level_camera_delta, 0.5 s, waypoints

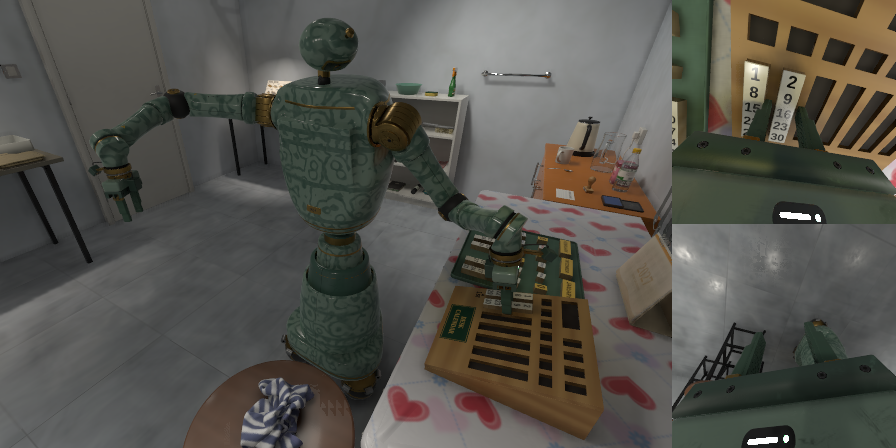R -631 445 890, 0 100 0, -1 0 100, 55. L 416 550 596, 21 97 -13, -50 -1 -86, 34. Base. Camera 1369, 0 48 88, 100 1 0

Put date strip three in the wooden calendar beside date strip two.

R500500500 L497490502500500500494
